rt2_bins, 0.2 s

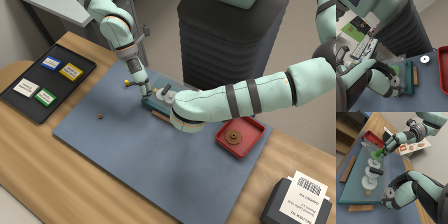R 428 -80 917, 0 -1 -100, 57 82 -1, 32, tips 14 17 105, 17 62 105, 3 61 105. L 430 88 919, 0 1 -100, 76 65 1, 32, tips 14 -17 105, 18 -62 106, 3 -61 106. Base. Camera 734 285 1558, -37 -34 -86, -55 83 -10

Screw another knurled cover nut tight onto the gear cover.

0 129 127 129 128 128 181 153 127 129 128 128 128 128 128 128 128 128 128 128 128 129 184 156 128 128 128 128 128 127 128 128 128 128 128 128
